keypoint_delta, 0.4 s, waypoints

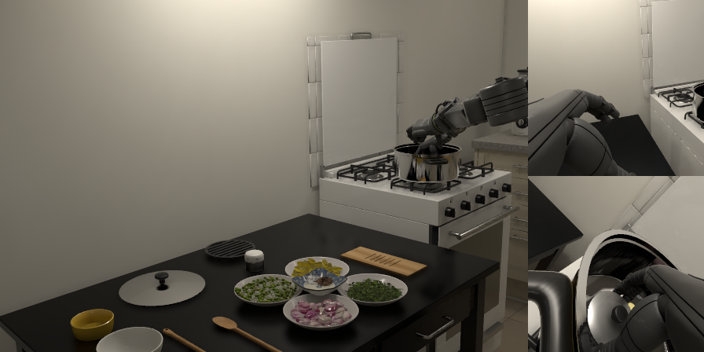R 615 490 2205, -6 100 5, -74 -7 67, 56, tips 13 4 105, 20 73 105, 5 72 106, -9 36 47, -18 35 43. L 477 310 1713, 22 76 61, 76 26 -59, 73, tips 12 4 104, 20 -82 105, 5 -82 105, -8 -34 56, -18 -33 50. Base. Camera 728, -1 23 97, 100 4 0

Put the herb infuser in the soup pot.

R500501500504500497496499505t500496500i500504500m500504499r500499500l500500500 L500500500500500500500500500t500500500i500500500m500500500r500500500l500500500 B500500500
